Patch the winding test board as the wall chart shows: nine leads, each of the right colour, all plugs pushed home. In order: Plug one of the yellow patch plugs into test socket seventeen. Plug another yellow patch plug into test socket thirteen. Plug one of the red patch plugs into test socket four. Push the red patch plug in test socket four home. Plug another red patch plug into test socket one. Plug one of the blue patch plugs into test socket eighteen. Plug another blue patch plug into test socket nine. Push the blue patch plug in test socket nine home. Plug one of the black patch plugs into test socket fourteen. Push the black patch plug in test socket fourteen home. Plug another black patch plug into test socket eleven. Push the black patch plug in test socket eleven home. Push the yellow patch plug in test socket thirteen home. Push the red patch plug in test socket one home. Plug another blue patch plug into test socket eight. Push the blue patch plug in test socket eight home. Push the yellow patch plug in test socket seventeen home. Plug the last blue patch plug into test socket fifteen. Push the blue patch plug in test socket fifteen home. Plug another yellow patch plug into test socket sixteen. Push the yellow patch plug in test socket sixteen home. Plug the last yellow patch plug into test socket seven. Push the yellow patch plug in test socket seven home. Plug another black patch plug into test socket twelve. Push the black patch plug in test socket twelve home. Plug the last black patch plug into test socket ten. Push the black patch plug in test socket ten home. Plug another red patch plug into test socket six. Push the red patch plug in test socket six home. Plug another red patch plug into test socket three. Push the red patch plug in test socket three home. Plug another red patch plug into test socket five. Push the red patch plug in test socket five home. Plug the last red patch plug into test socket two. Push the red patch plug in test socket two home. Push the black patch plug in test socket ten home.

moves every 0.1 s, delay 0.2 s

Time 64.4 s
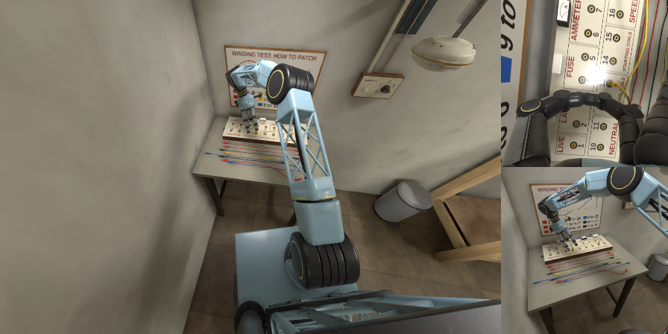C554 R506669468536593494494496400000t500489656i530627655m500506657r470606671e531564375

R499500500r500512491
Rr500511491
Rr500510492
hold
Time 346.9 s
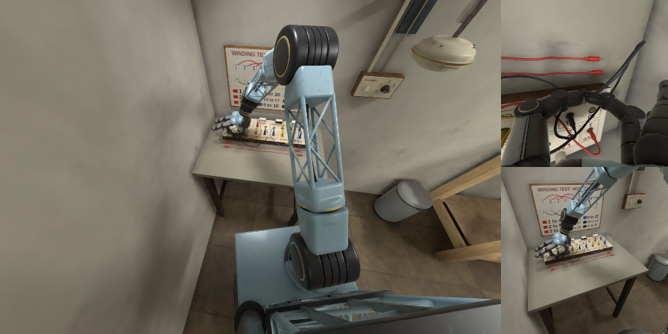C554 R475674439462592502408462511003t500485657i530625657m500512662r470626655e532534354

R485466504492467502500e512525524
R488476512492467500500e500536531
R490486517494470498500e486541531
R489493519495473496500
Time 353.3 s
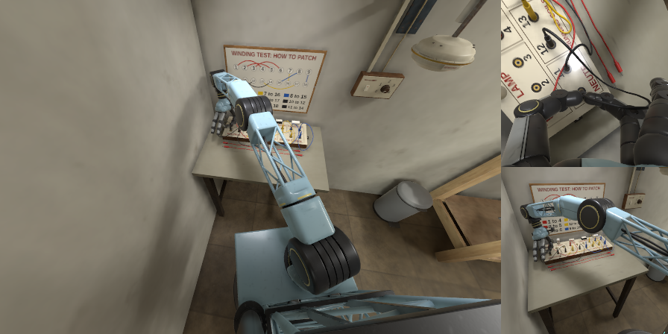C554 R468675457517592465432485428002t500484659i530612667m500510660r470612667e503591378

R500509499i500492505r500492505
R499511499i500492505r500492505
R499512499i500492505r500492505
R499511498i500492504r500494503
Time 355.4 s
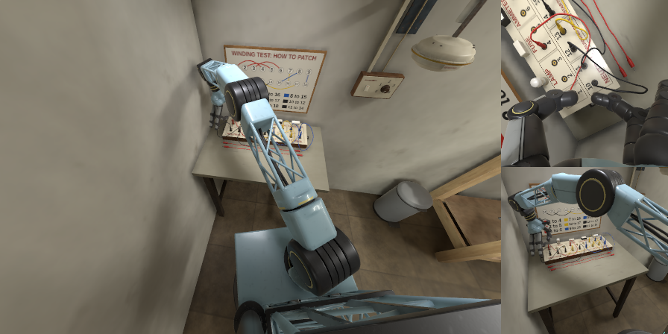C554 R470651464531595496430519431021t500477658i530624657m500521660r470624657e499563364

R500490476509521513500
R496507464507526516500
R496512460507527516500
R496512460508527515500e510458462
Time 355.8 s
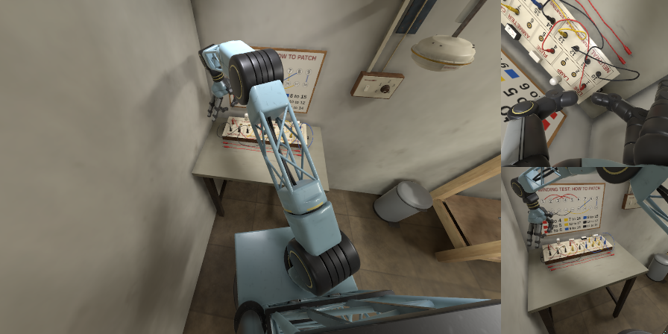C554 R470645457517598504414517452021t500477658i530624657m500521660r470624657e507541352

R495517462510527514500e505464462
R495530463511528512500e499473466
R496542465510526510500e490484474
R497549476507517507500e485499491
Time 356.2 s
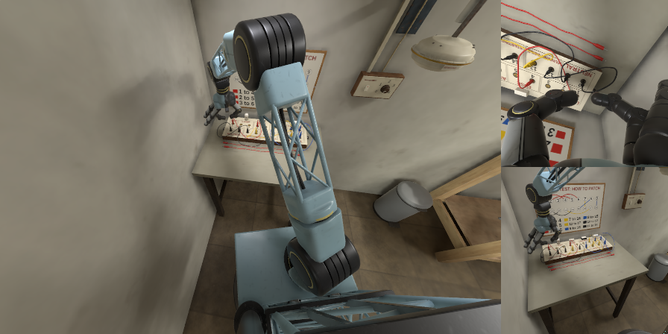C554 R468654439498598517400499498021t500477658i530624657m500521660r470624657e509525336

R498548489504507503500
R500539497502502501500
R500525499
R500511499
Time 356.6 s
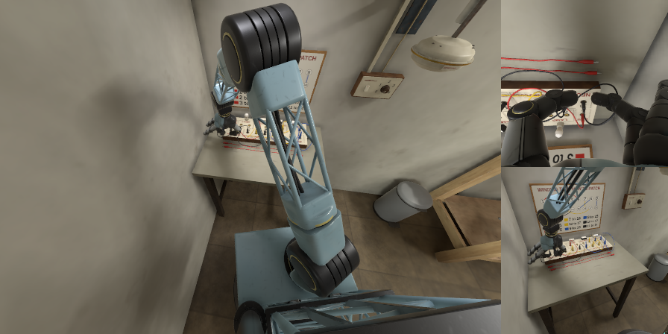C554 R467673432496597525401492515021t500477658i530624657m500521660r470624657e503528336

hold
hold
R501501500
R501510500
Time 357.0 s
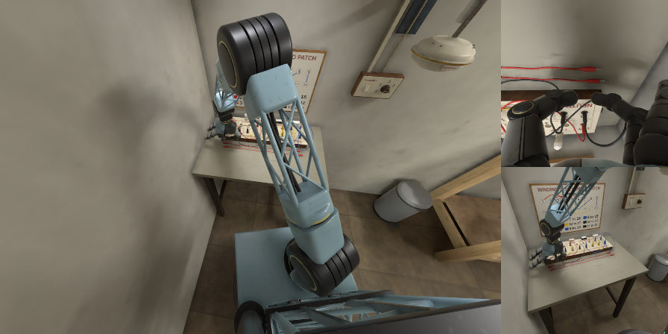C554 R467676432496597525401492515021t500477658i530624657m500521660r470624657e502529337

R501519500
R501525500
R501526499
R501522499
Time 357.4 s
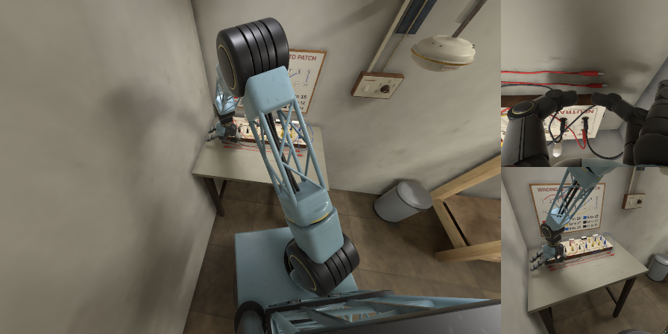C554 R467683432496597525401492515021t500477658i530624657m500521660r470624657e501532340

R500517498
R500511493
R499506487
R497503482
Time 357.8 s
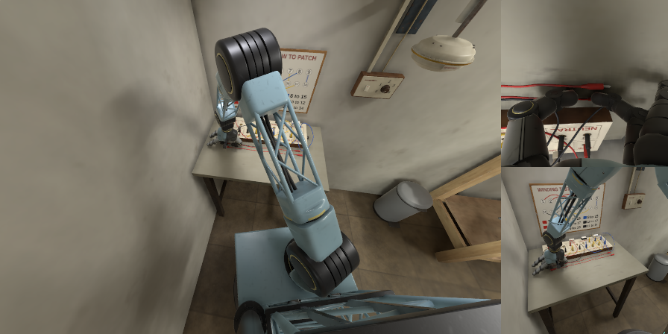C554 R467691431496597525401492515020t500478657i530624657m500521660r470624657e499536343

R497501482
R498493489t500499502
R500483497499498500500t500498502
R500477501498489501500t500499501e519488497
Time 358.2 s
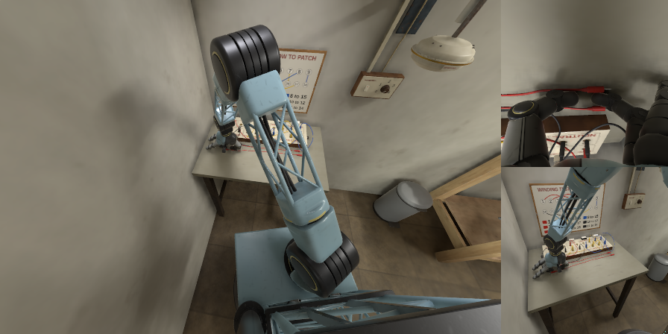C554 R466690425496597525401492514020t500478657i530624657m500521660r470624657e498533339

R499477500497479503500e527488502
R498481498495474503500e534491508
R498486497495473502500
R498489498495474502500
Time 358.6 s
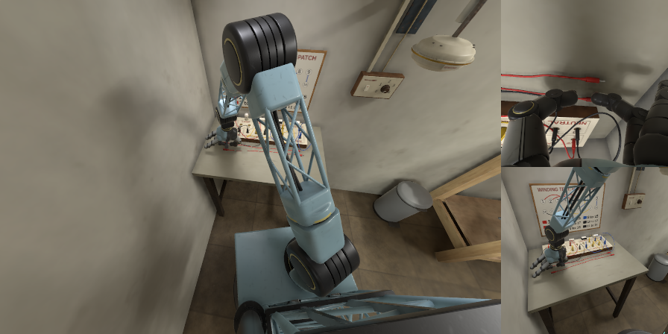C554 R465680424486597518402489484021t500477658i530624657m500521660r470624657e508528340

R497487498494471502500
R497484496492464501500
R497482496491458500500
R496483496491455499500
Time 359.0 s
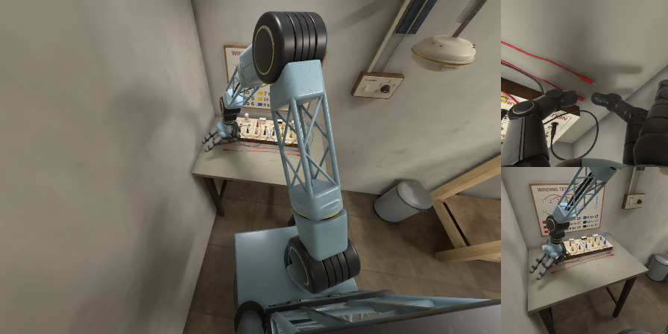C554 R464675422481598503416485447021t500477658i530624657m500521660r470624657e522529347

R496487496493455497500e504517518
R497500497499462494500e490513511
R497511497504470492500
R498515498506480494500
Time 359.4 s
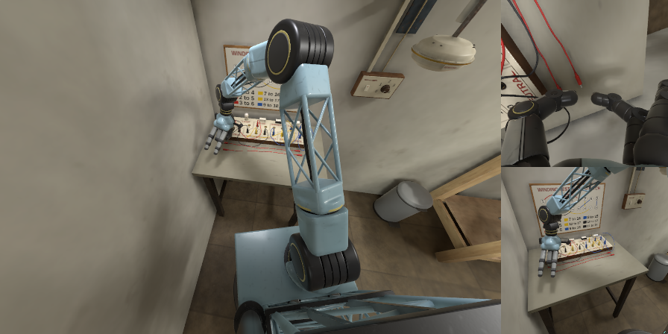C554 R463672420492599486468484407021t500477658i530624657m500521660r470624657e526535354

R498512498506488496500
R499506499504494498500
hold
hold
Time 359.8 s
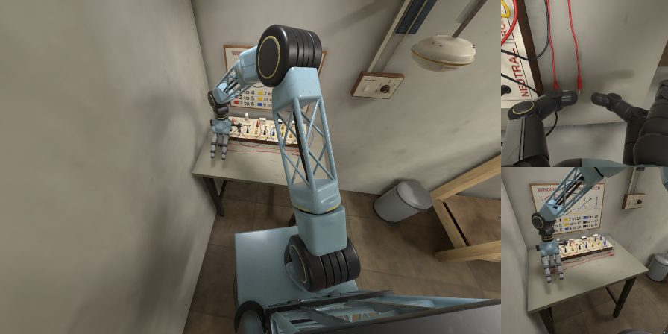C554 R462676420499600492483492402021t500477658i530624657m500521660r470624657e521536354

hold
R500510501500499500500t500502499m500498500
R500522502500498500500m500498499
R499531503500497500500t500504498i500496503m500495498r500497503
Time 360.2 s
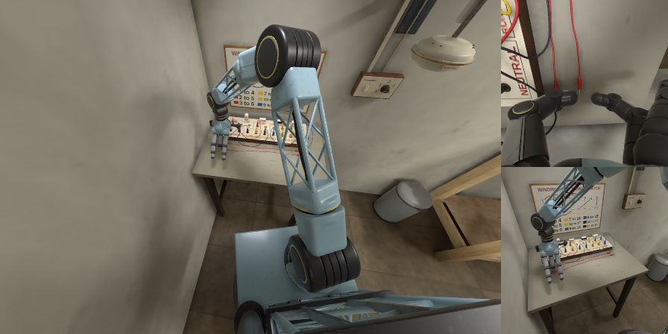C554 R462679420499600492484492402020t500477658i530624657m500520660r470624657e521537354

R499532502500497500500t500499500i500500499m500500501r500501500
R499528502t500502499i500499501m500497499r500499501
R500522501t500500501i500503498m500501501r500501499
R500512500t500501500i500501500m500498499
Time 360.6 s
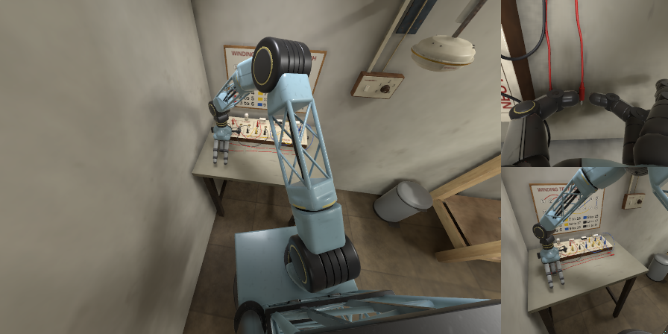C554 R462692421500600491487492401015t500479656i530624658m500518659r470623658e518545360

Rt500499503i500501499m500501501
Rt500497503
Rt500499502i500499501m500498499r500498502
Rt500500502i500493506m500496499r500493506
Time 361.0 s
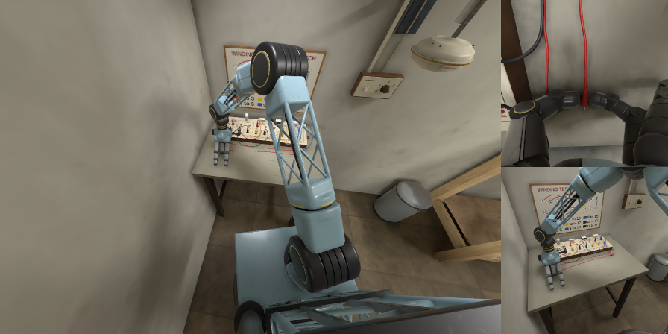C554 R462692422499600493487493401013t500481655i530624657m500517659r470624657e518545361

Rt500504500m500490496
R500504497t500508498i500493506m500484492r500492506
Rt500511496i500492506m500482489r500492506
Rt500509498i500492506m500487493r500492506
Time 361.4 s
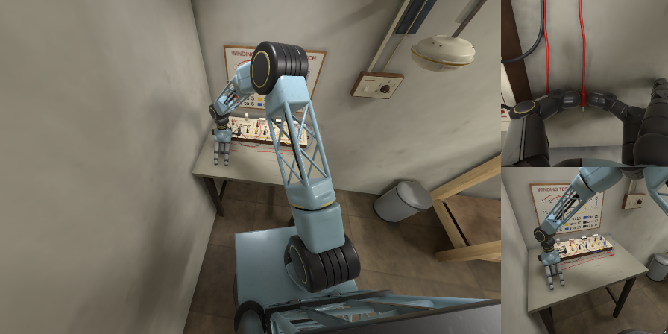C554 R462692422499600493487493401004t500483654i530617663m500510656r470616664e518545361

Rt500510497m500486493r500492505
Rt500511497i500493505m500484492r500492505
Rt500511496m500483491r500492505
Rt500512496m500482490r500492505
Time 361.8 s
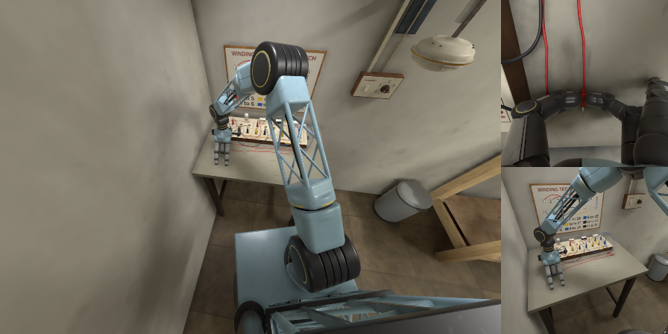C554 R462692421499600492487492401003t500484654i530612667m500510657r470611668e518546361

R500498498
R499488497t500512495i500497502m500482489r500492505
R495483484m500481488r500492505
R490485463i500499501m500481487r500493503
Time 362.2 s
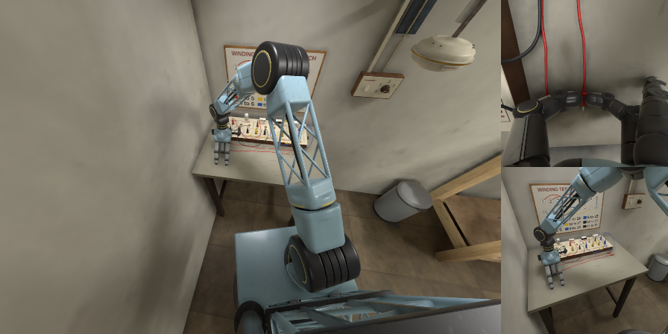C554 R462690420499600491487491401002t500485656i530608670m500511659r470604672e519544360

R485492445
R482494437e485473468
R481495433i500500499r500497501e484474467
R481495432
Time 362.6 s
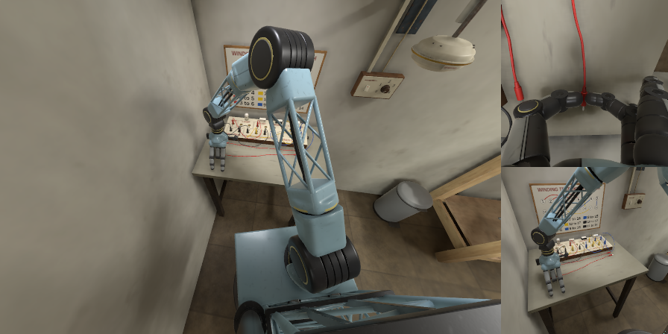C554 R456686400499600492487492401002t500485656i530606671m500511659r470597675e515533349

R482495433500500500500
R482495433
R481496433
R482496434
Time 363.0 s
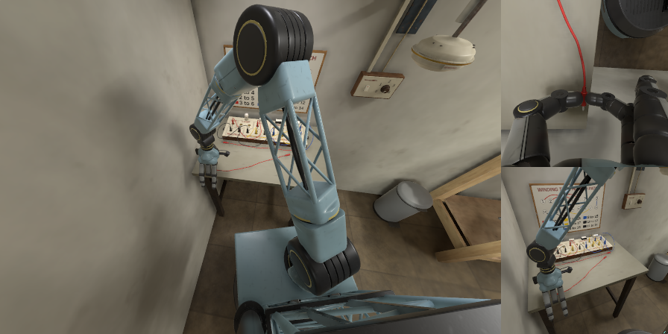C554 R447683367499600494487493401002t500485656i530602674m500511659r470595676e509524335

R482495433
R482495433e483488467
R490495462497507498500e489494481
R504495506494518495500
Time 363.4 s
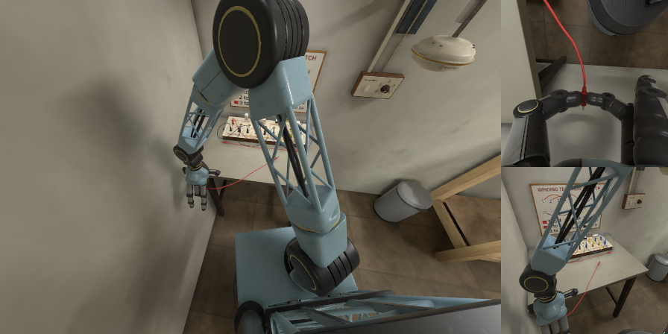C554 R440682342499600493487493401002t500485656i530602674m500511659r470595676e502518321

R518495544491527494500
R524495563489531494500
R525495570488532495500
R526496572488532496500
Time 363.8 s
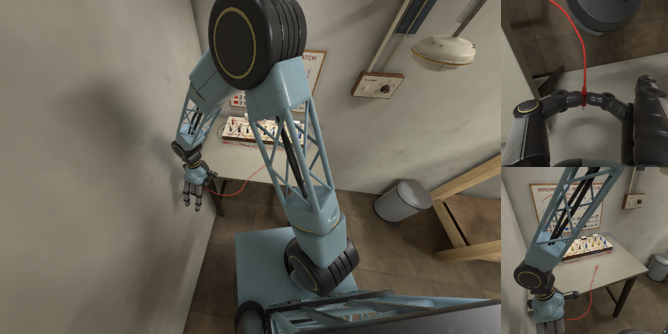C554 R447679357503598480447484417002t500485656i530602674m500511659r470595676e505520328

R527496572488532498500
R527495572488531500500e522525539
R528495572488531501500e524527538
R527496571489531503500e527528538
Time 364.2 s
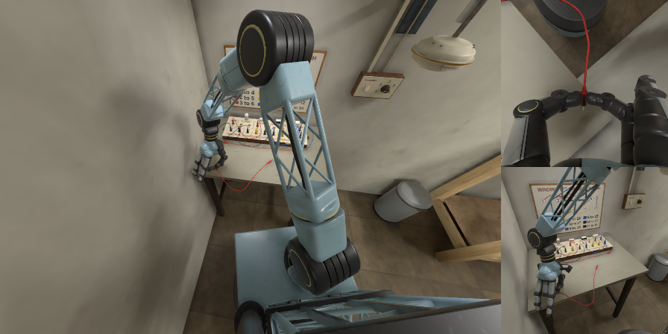C554 R456677384494593465418475448002t500485656i530602674m500511659r470595676e514530345

R528496572489531505500e530530537
R528496572490530506500
R525503564492526504500
R519514553495518501500
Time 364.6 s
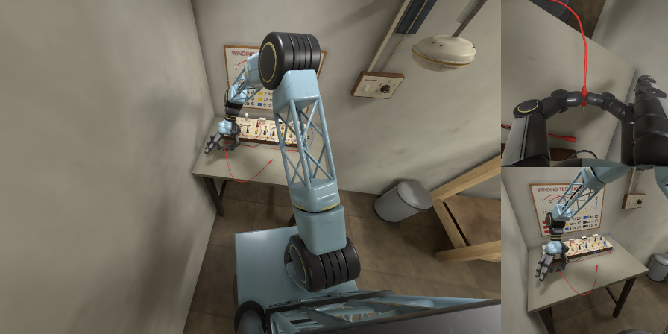C554 R468674418468585458406465500002t500485656i530602674m500511659r470595676e526543360

R511521538497510499500
R506523524499505497500t500513493m500479487
R503516512
R500506504501500499500
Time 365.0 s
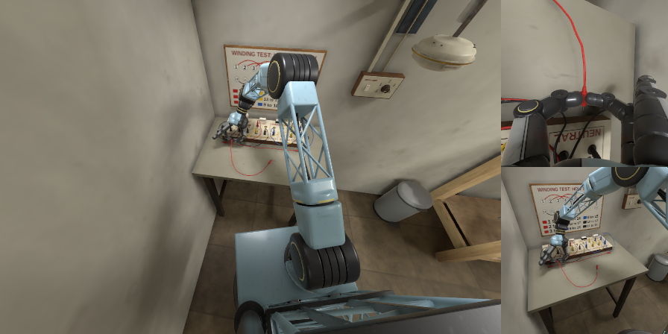C554 R472682431464584459407467514002t500486656i530602674m500511659r470595676e529556370

hold
hold
hold
hold
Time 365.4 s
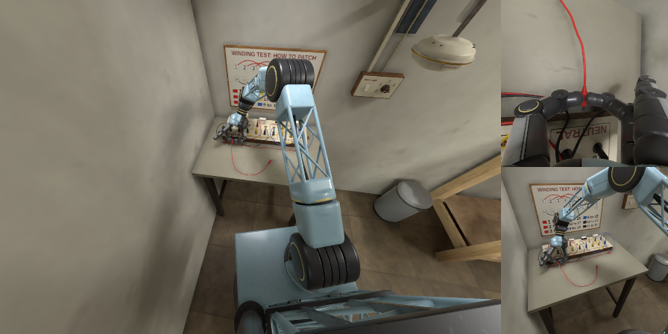C554 R472683433465584459406468514002t500486657i530602674m500511659r470595676e528558371

Rt500513493i500506497m500478486r500508496
Rr500514493
Ri500505497r500514492
Ri500508494r500513492
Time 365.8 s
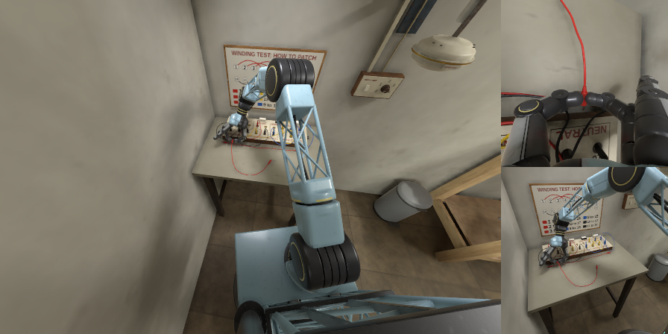C554 R472683433465584459406468514002t500486657i530605672m500511660r470602673e528558371

Ri500509494r500513491
Ri500505496r500512491
Ri500505496r500510492
Ri500505496r500507494
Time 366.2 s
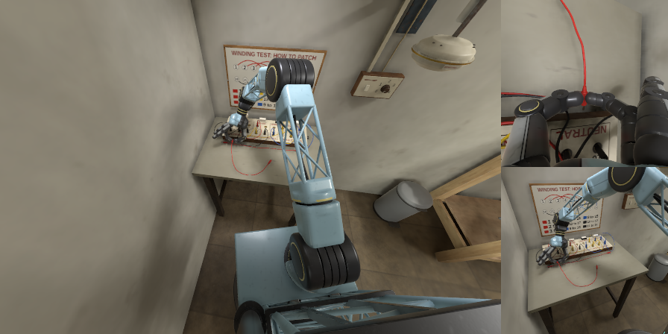C554 R472683433465584459406468514002t500486657i530611668m500511660r470618662e528558371

hold
hold
R502499506
R504498511501500500500
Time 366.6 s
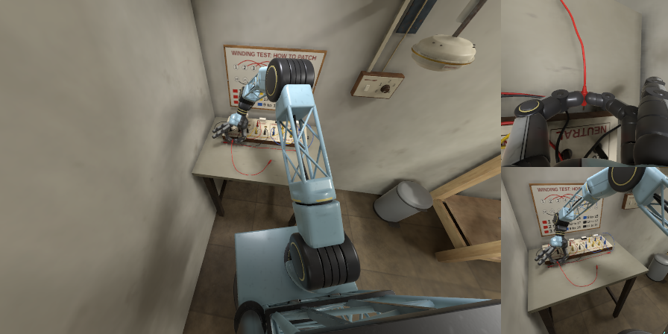C554 R472683433465584459406468514002t500486657i530612668m500511660r470624657e528558371

R505495512503501501500
R505492509505502503500
R505491510508503503500
R505493510510504502500
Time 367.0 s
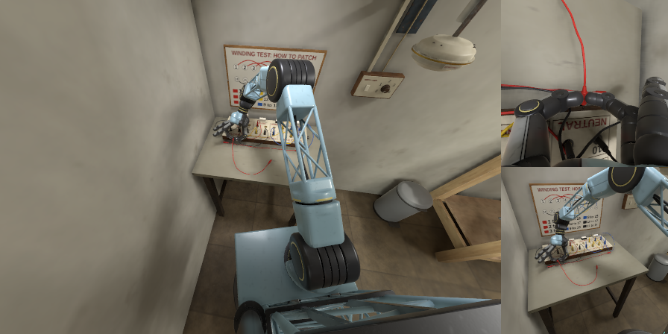C554 R474681436463585463407466514002t500485658i530612667m500511661r470624657e530557371

R503495508512505501500
R502496506514505500500
R502496504515506499500
R501496503514506498500
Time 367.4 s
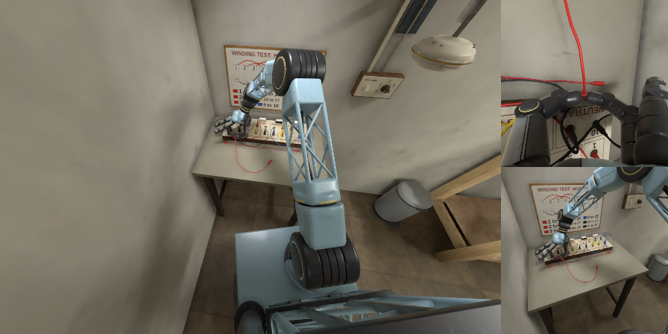C554 R475680440460589480409462514003t500485658i530612667m500511661r470625657e533548366

R501497502513505498500
R501498501511504499500
R501498501507503499500
hold
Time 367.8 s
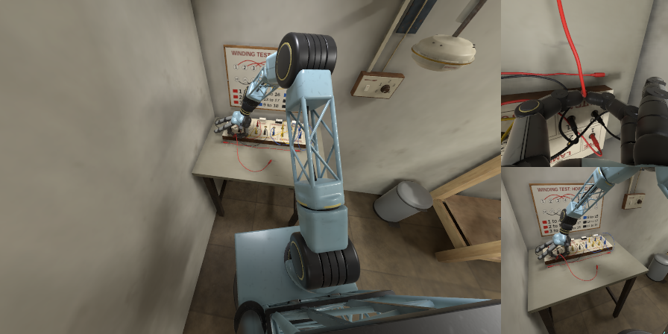C554 R475679441461592500409461513003t500485658i530612667m500511661r470625657e534539359

hold
hold
hold
hold
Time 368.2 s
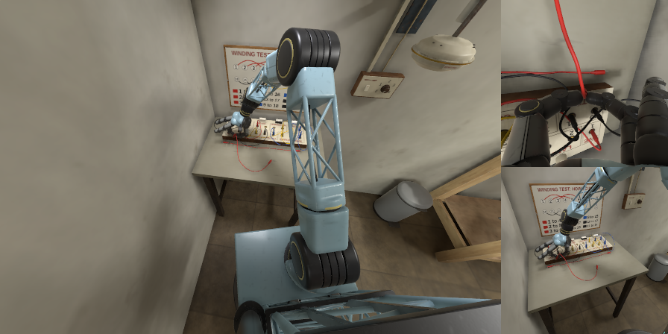C554 R476678441461592502409462514003t500485658i530612667m500511661r470625657e533538358

R502492495501500500500e497491492
R504483489502499499500e499483485
R510473485501490500500e509483486
R517470486498479501500e518490493
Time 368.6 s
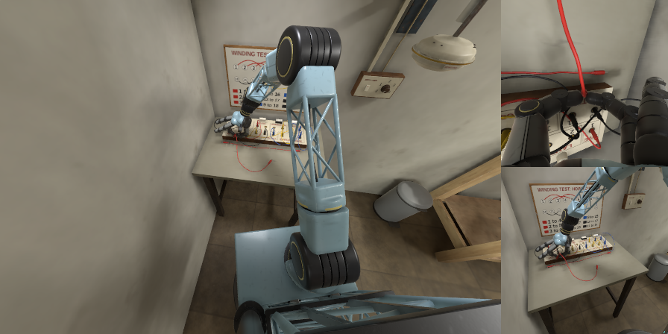C554 R476675439462592503408462512003t500485658i530612667m500511661r470625657e533534355

R523470490495468502500
R526471494493461502500
R532475500493458501500
R538479505493457499500
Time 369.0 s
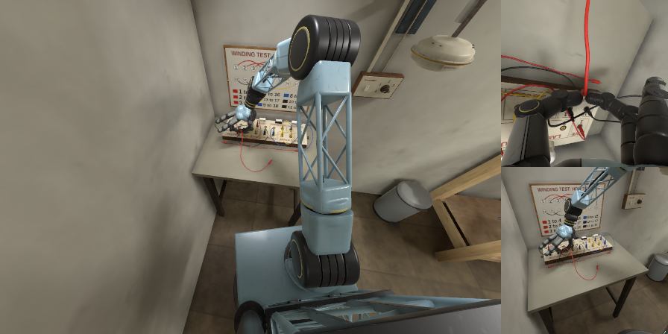C554 R487661434464591479414459469003t500485658i530612667m500511661r470622658e541534355

R547486514494456497500
R555492523497454495500
R560494526500453493500e495527519
R559494526503454491500
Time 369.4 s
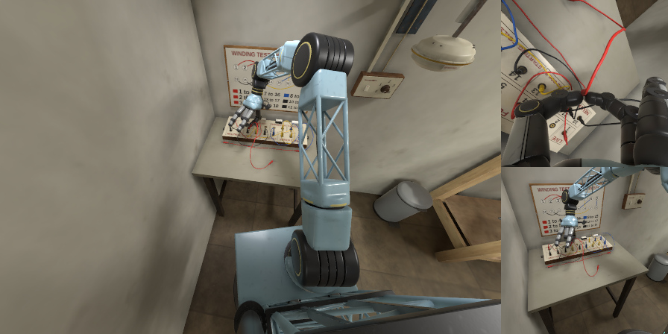C554 R506656439486591460442460429003t500485658i530612667m500511661r470619661e545546365

R553498531507458488500
R546504537510464486500
R528516537514478486500
R511527532518491487500
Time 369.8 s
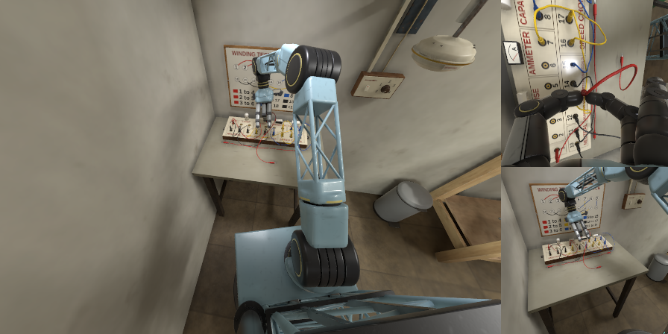C554 R529656454523593471488473404003t500485658i530612667m500511661r470624657e541551369

R504527521516497492500
R501521511512498496500
R501512505507499499500
hold
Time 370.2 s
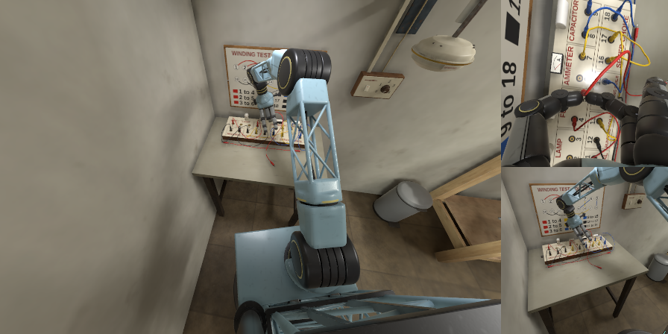C554 R533666464536593492494494400003t500485658i530612667m500511661r470625657e536551368

hold
hold
hold
hold
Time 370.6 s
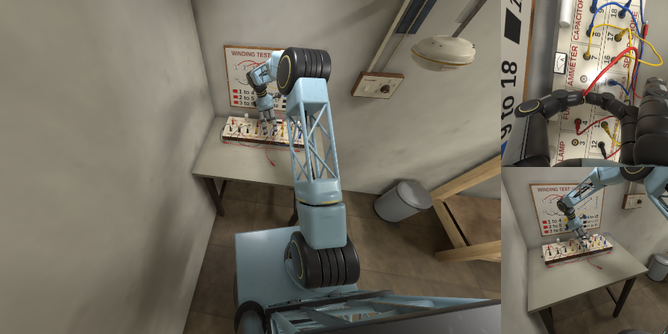C554 R533667464536593495494497400003t500485658i530612667m500511661r470625657e536550368

hold
R507504499501500496500
R514508498501500493500
R513514498500500494500
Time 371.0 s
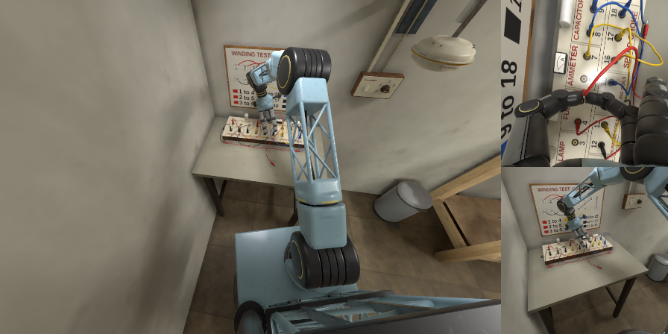C554 R534668464538592495494497400003t500485658i530612667m500511661r470625657e535550368

R510518499500500495500
R505517499
R500513499
R500509500
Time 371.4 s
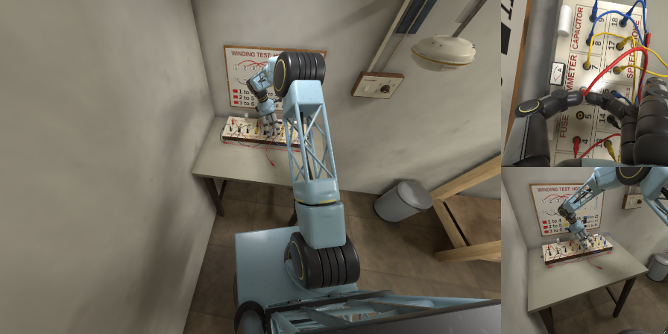C554 R539675463544590495494498400003t500485658i530612667m500511661r470625657e533554369

R500507500
R500504500
hold
hold
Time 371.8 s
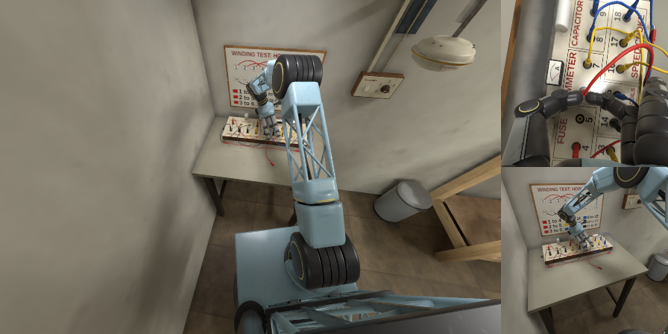C554 R539677464544589496494498400003t500485658i530612667m500511661r470625657e533555371

hold
hold
R500504500
R500507500
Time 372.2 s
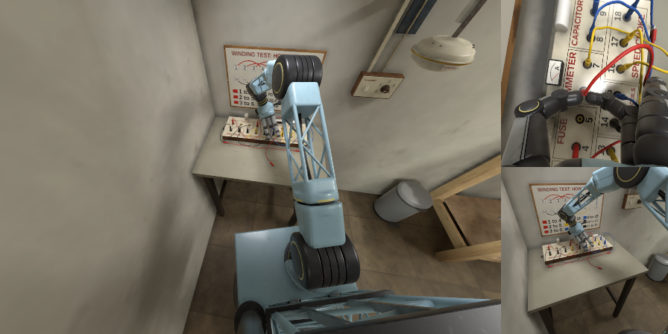C554 R539677464544589496494498400003t500485658i530612667m500511661r470625657e533555371

R501507500
hold
hold
R500501500t500499499i500508494m500503499
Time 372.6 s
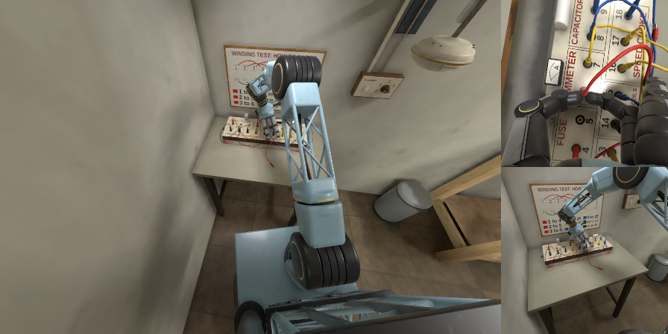C554 R539679464545589496494498400003t500485658i530612667m500511661r470625657e533556371

R500499499t500495500m500507499
Rt500492499m500510499
R501498500t500493500i500505496m500508500
Rt500497500i500505496m500502501
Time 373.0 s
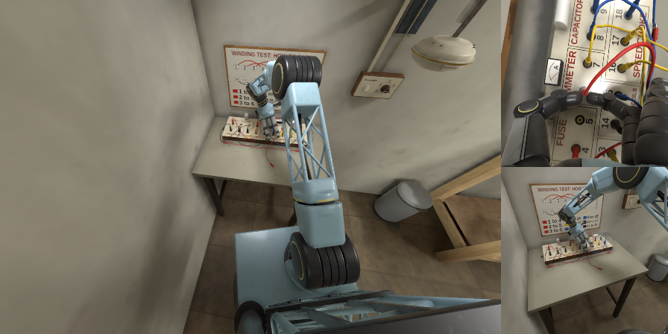C554 R539678463544589496494498400012t500482658i530618663m500517659r470625657e533556371

R500499500i500505496
R500497499498498502500t500501500i500504496
R502495499495497504500
R503494500494497504500
